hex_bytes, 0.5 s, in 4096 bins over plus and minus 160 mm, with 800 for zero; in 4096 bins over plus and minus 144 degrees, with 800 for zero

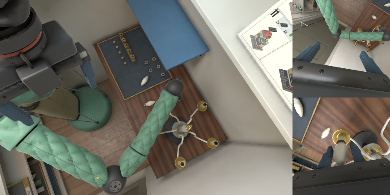R 155 953 227, 1 100 -1, 97 -1 -25, 46. L -146 283 67, -2 96 -29, 77 20 61, 110. Base. Camera 1215, 2 97 24, 100 -2 0

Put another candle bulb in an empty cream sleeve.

8B27E369B8018007EE9537FA802803800800800000800800800
